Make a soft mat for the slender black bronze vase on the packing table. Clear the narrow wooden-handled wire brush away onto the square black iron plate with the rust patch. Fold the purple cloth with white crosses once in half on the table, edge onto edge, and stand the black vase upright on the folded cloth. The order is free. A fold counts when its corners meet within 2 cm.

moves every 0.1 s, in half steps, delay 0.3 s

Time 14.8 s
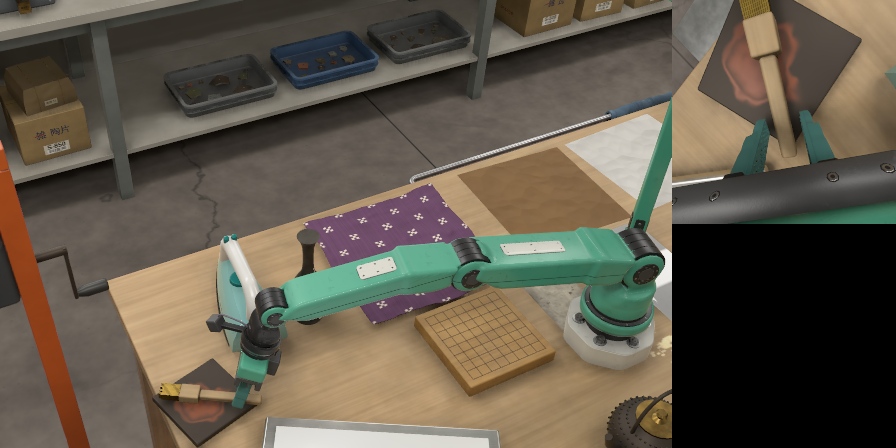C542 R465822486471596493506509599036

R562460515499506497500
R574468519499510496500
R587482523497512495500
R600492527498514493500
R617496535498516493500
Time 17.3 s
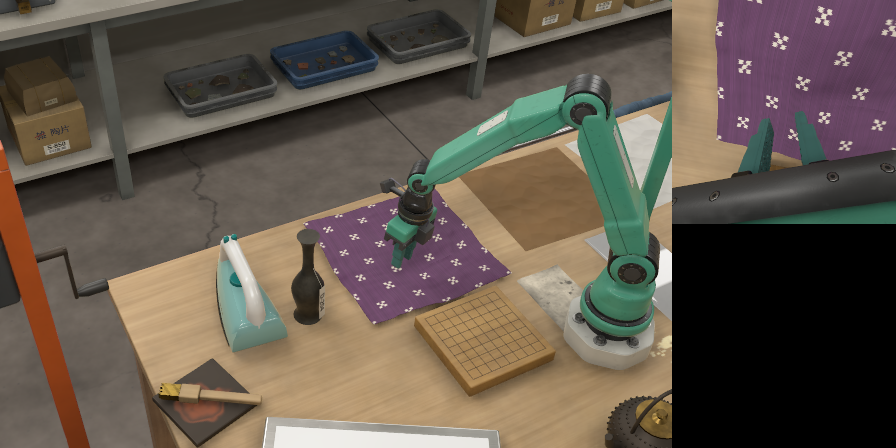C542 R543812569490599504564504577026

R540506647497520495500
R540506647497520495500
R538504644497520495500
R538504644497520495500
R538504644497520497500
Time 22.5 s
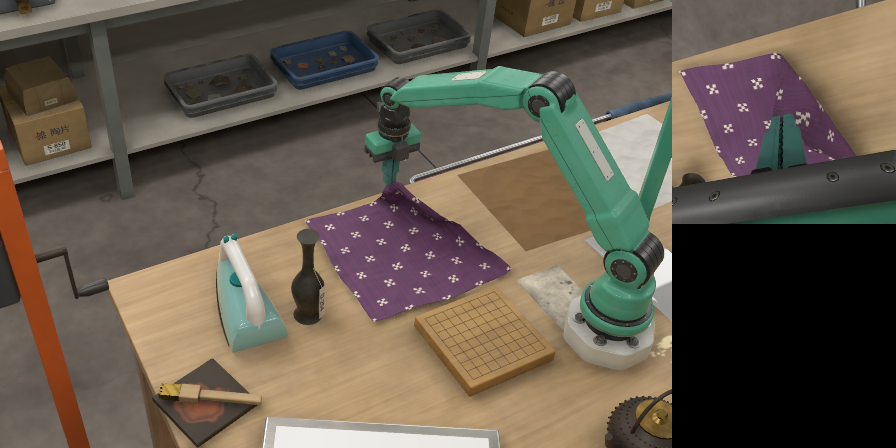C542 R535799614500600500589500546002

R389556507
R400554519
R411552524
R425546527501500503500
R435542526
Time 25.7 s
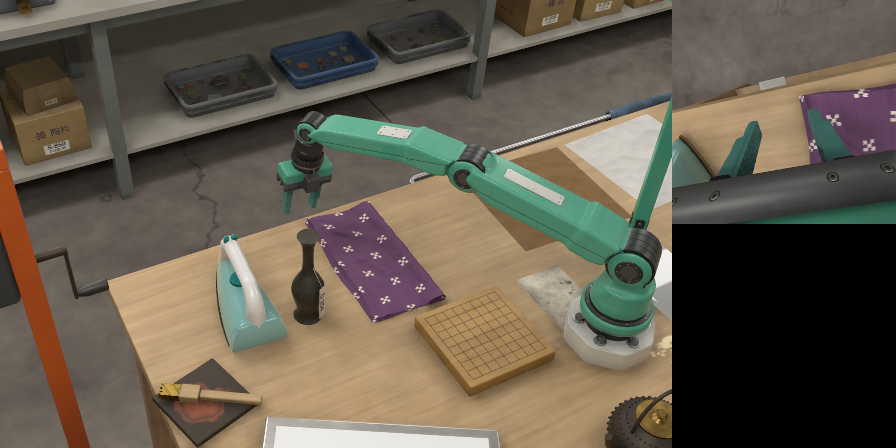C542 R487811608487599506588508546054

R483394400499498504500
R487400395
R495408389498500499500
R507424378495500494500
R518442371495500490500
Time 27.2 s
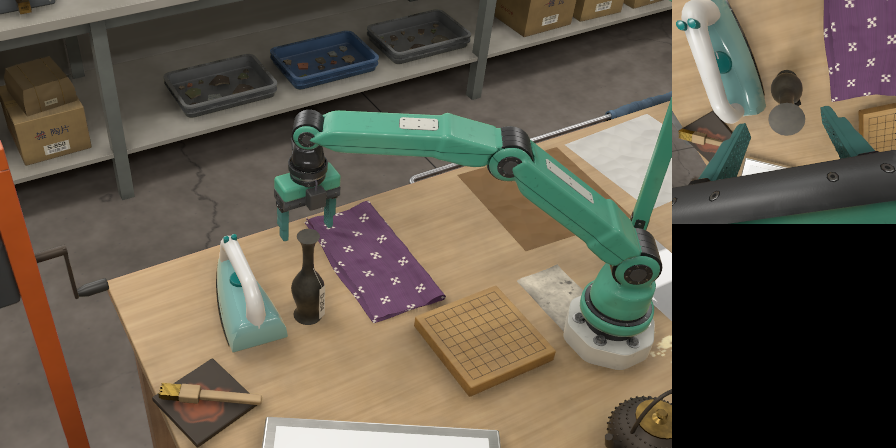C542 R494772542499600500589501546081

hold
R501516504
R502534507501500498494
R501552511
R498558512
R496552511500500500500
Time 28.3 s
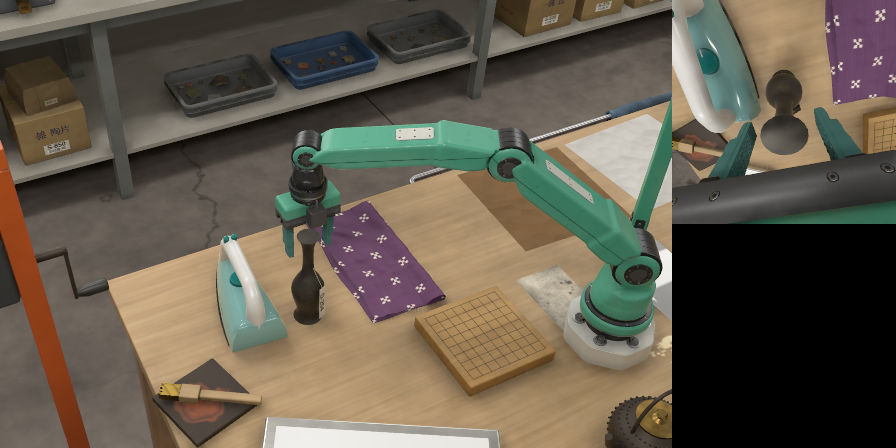C542 R494783543500600500589500546067

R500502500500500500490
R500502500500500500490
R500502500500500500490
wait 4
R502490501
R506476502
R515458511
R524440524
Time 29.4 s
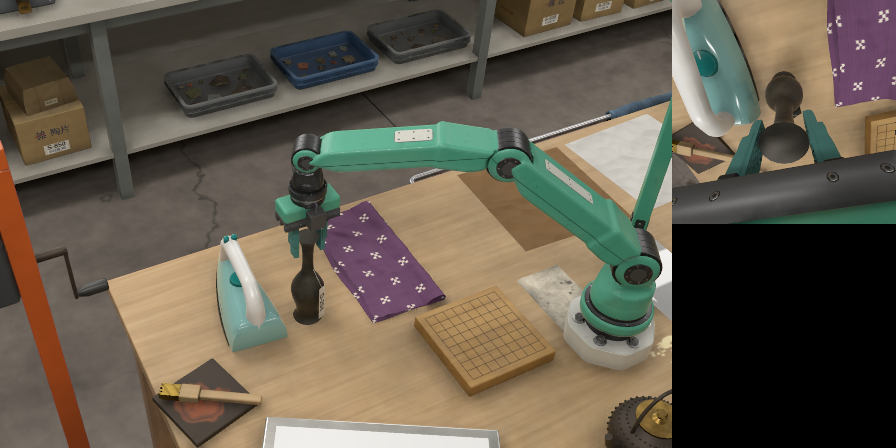C542 R494784543500600500589500546043

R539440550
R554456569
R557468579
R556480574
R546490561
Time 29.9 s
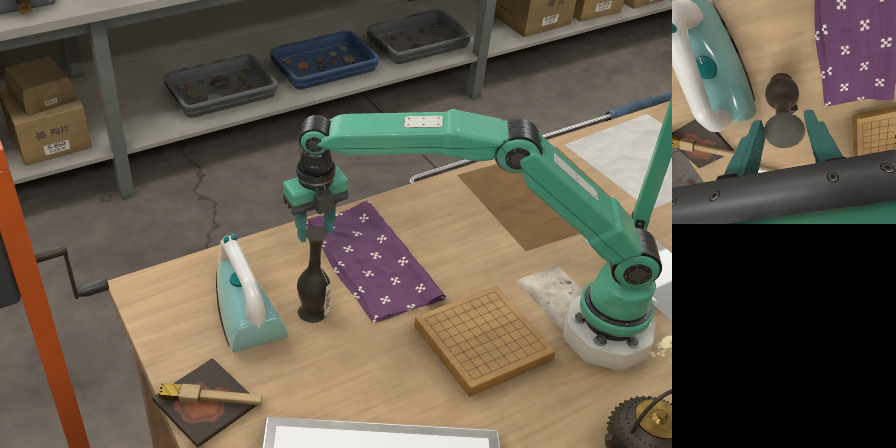C542 R499776548500600500589500546045

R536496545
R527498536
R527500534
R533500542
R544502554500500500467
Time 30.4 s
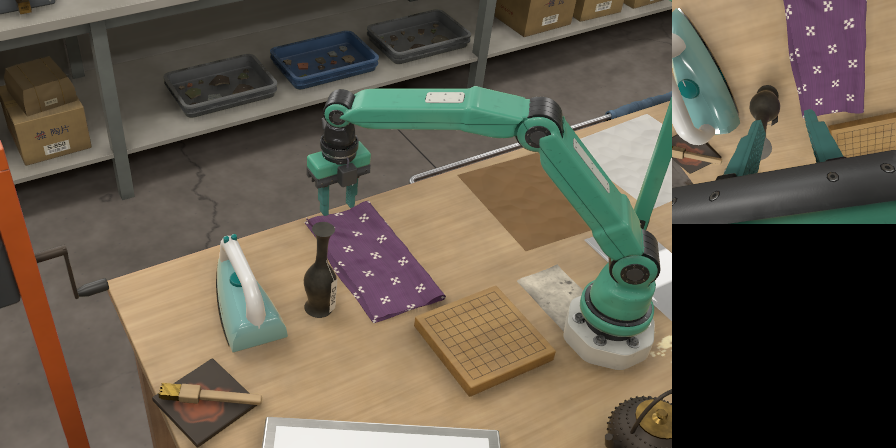C542 R509772561500600500589500546046

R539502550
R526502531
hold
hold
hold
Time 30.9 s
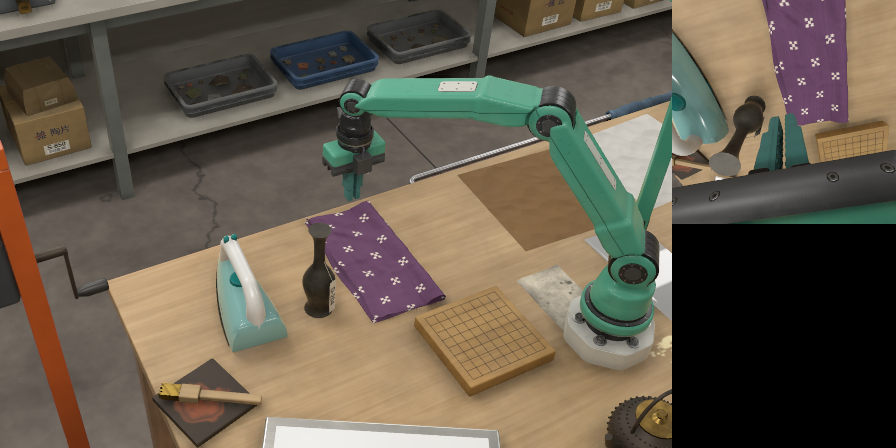C542 R515772570500600500589500546005

R487496481500500500540
R473492458500500500540
R454490427500500500540
R442492404500500500540
R435496394500500500540
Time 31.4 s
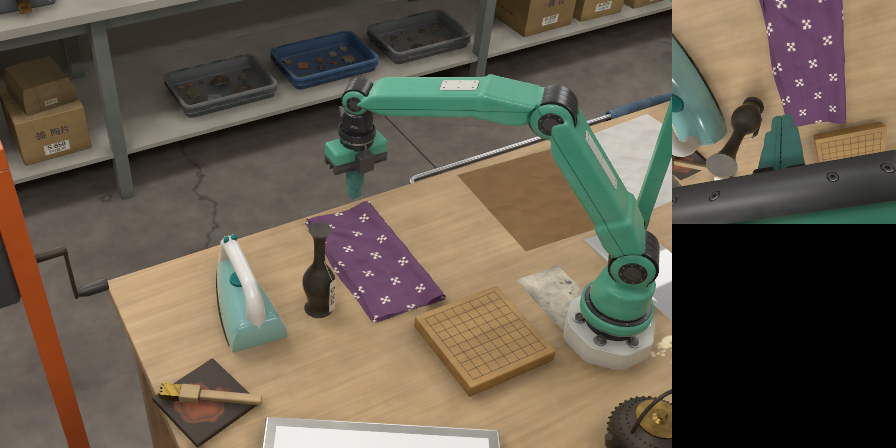C542 R516772571500600500589500546000

R436502396
R448506419
R466506443
R481504469
hold
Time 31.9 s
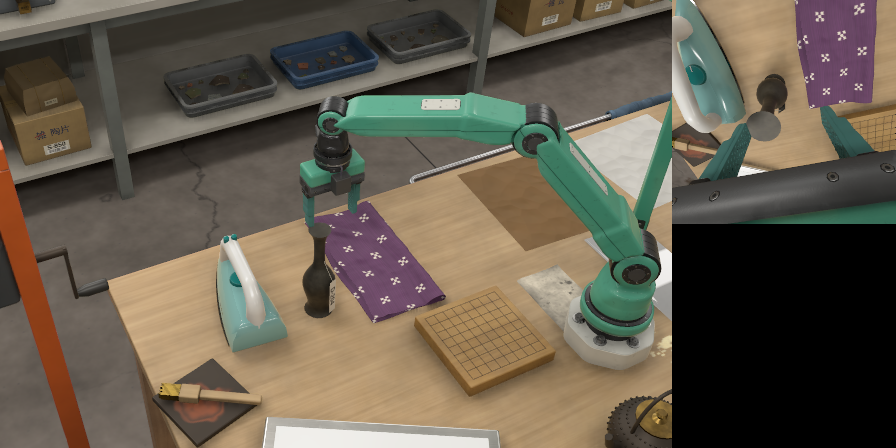C542 R504771551500600500589500546080

hold
hold
hold
R501520504
R499538508500500500492
R498558512
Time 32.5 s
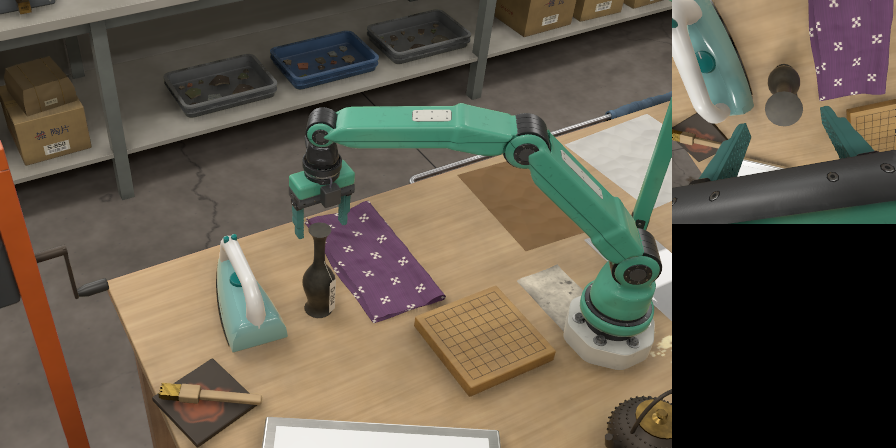C542 R500772545500600500589500546080

R496564511
R494558511
R495546509500500500490
R498528506
R499516504
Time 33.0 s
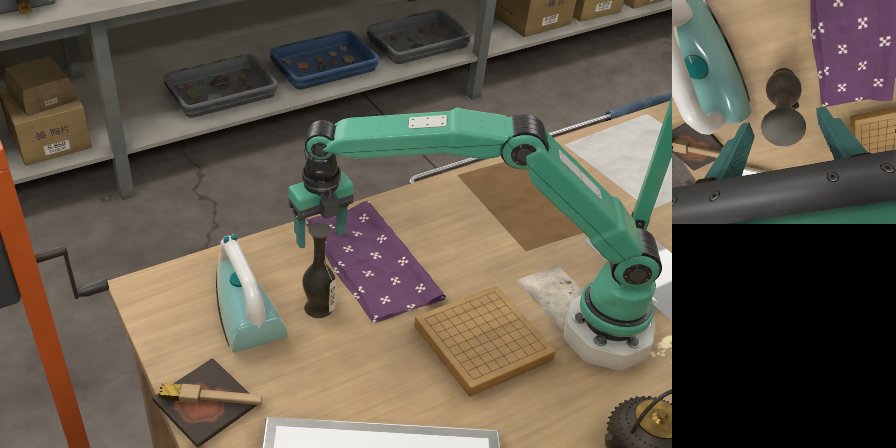C542 R500781547500600500589500546072

hold
hold
hold
R500500500500500500460
R500500500500500500460
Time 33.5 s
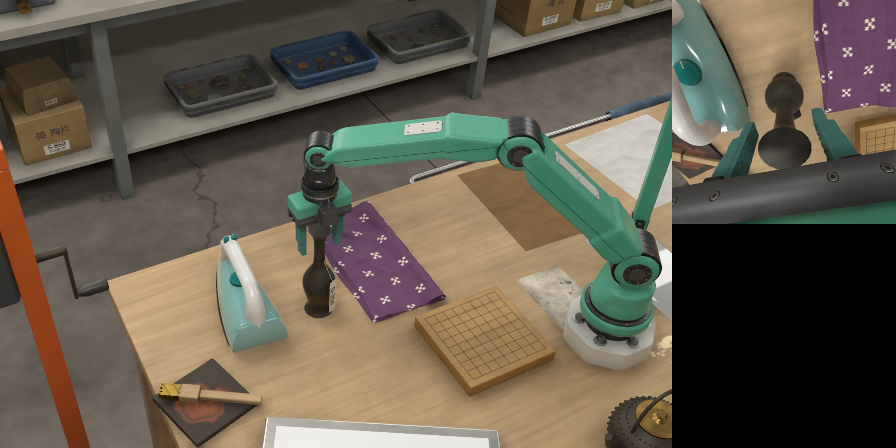C542 R500786548500600500589500546062

R500500500500500500460
R500500500500500500490
R500496500500500500490
R500492500500500500490
R502482501
R503470503
R503462503
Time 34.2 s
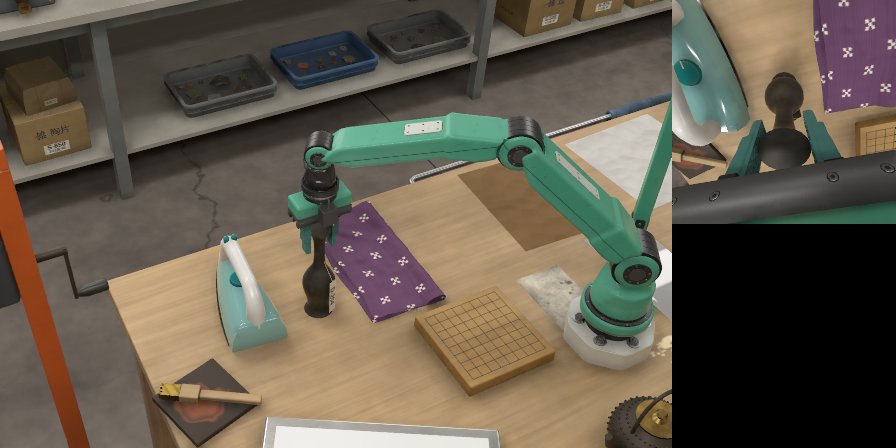C542 R500786548500600500589500546043

R501464503
R501468503
hold
R500484500
hold
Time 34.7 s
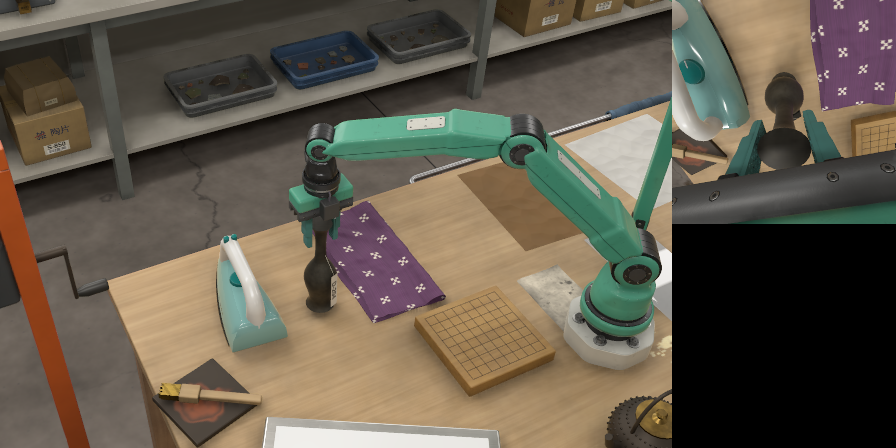C542 R500782548500600500589500546043

hold
R500494500
R501494503
R506488508
R514482517
R524474531
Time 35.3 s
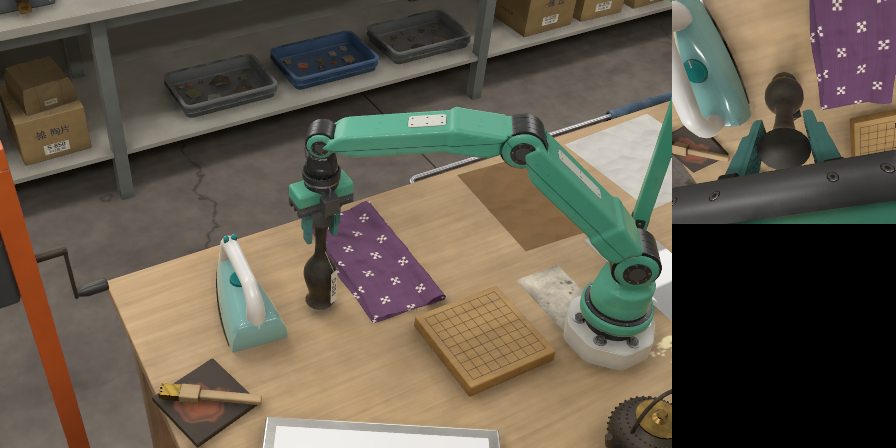C542 R500780548500600500589500546043

R534470546
R547470563
R558476577
R565484588
R570490591
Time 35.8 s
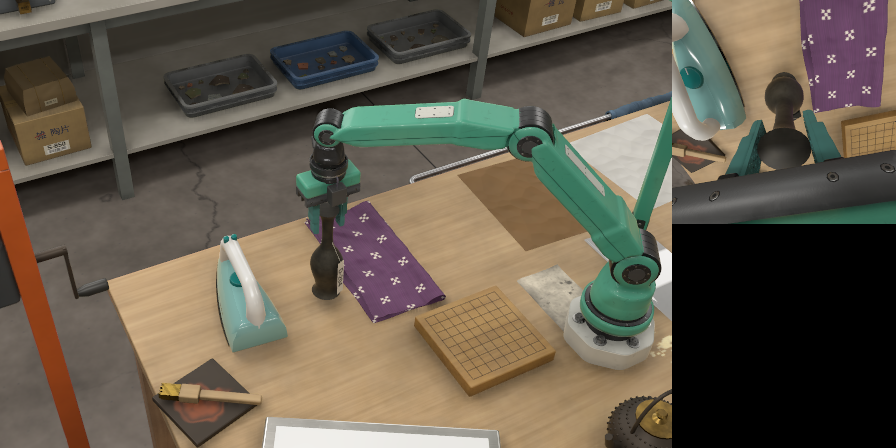C542 R503777553500600500589500546043

R571496594
R570498591
R564508583
R553518571
R540532552
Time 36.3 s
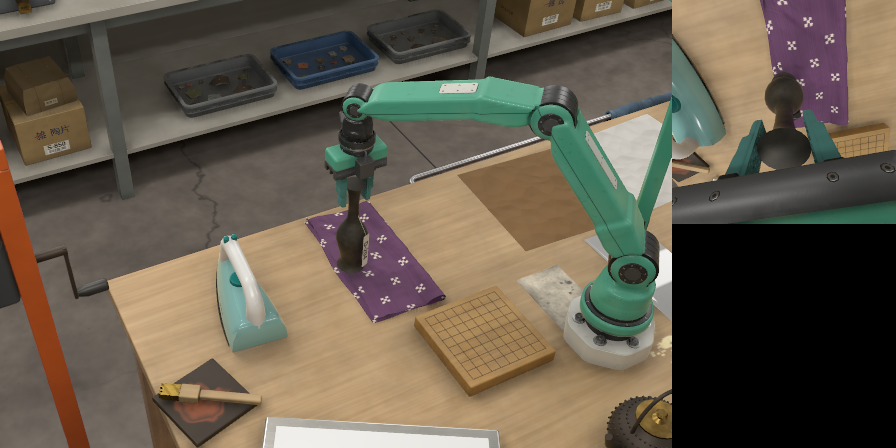C542 R518775572500600500589500546043

R527538536
R515536519
R508530509
R503520503
R500514500
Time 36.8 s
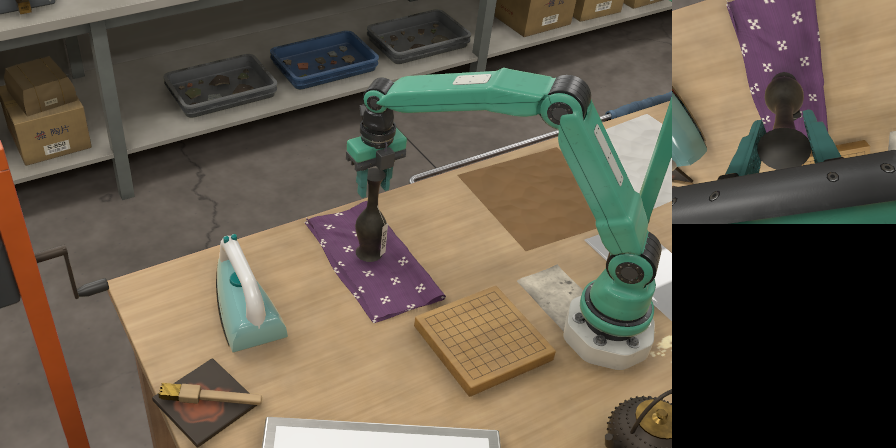C542 R527780584500600500589500546043

R500506500
hold
hold
R500494500
hold
hold
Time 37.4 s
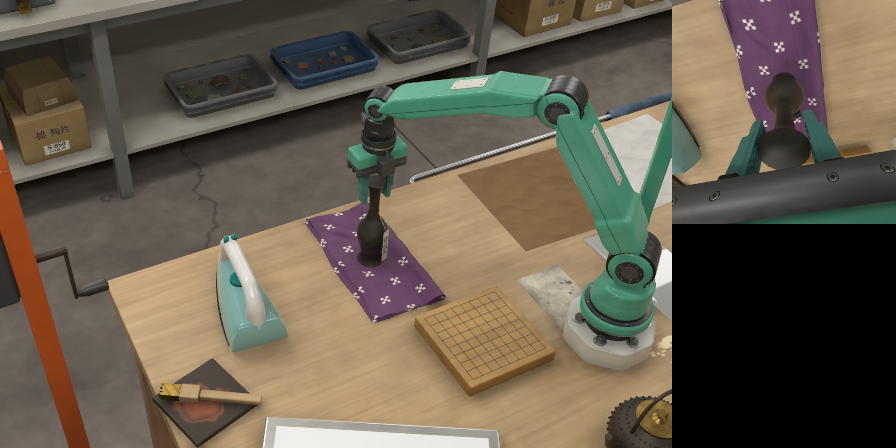C542 R527785585500600500589500546043

hold
R500500500500500500532
hold
hold
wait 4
R500488500
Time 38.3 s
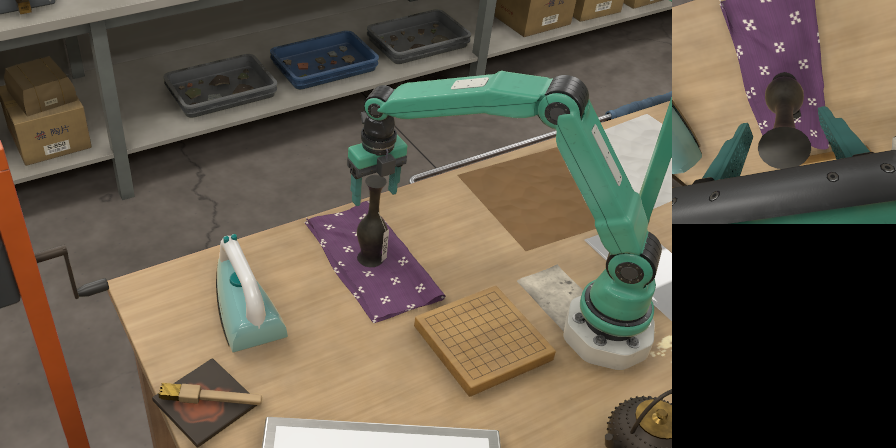C542 R527785585500600500589500546075

R500470500
R500438500
R500412500
R500398500
R500400500
R500418500
R500442500
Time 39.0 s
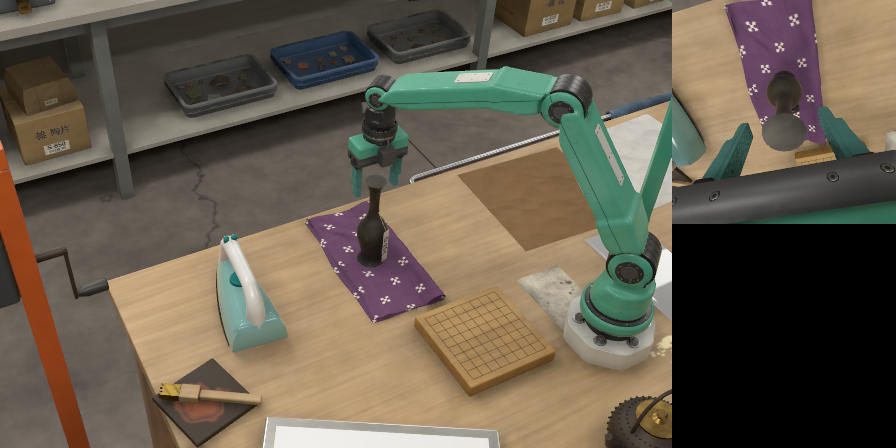C542 R527777585500600500589500546075

R500468500
hold
hold
hold
hold
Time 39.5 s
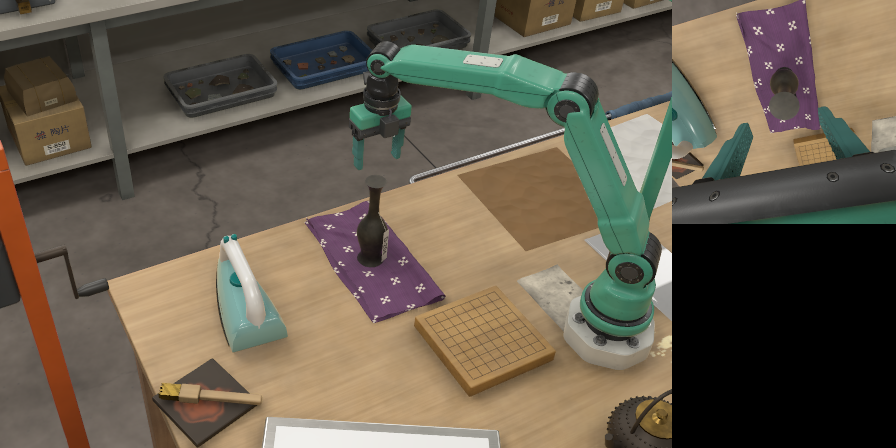C542 R527761585500600500589500546075

hold
hold
hold
hold
hold
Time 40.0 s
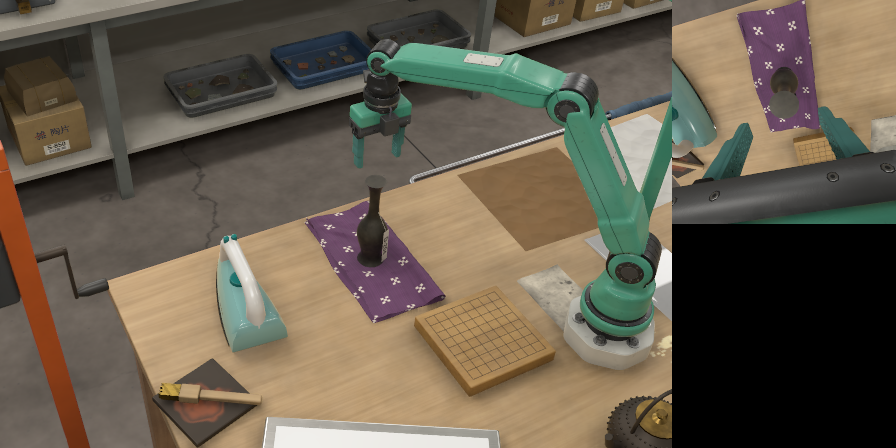C542 R527761585500600500589500546075

hold
hold
hold
hold
hold
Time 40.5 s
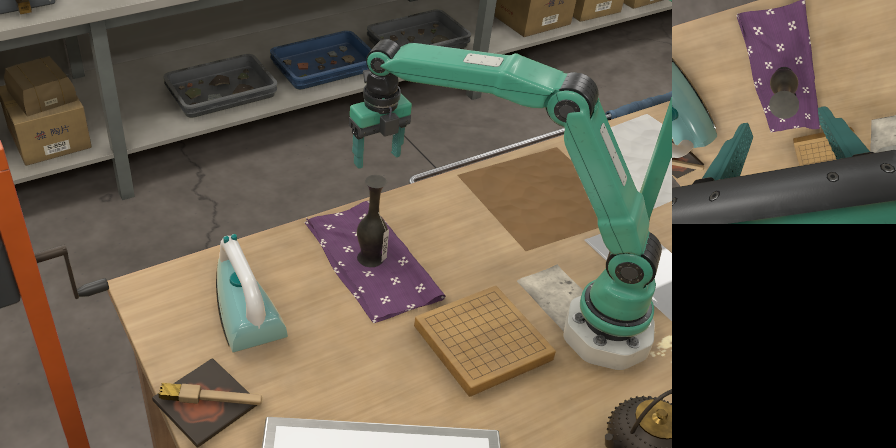C542 R527761585500600500589500546075

done
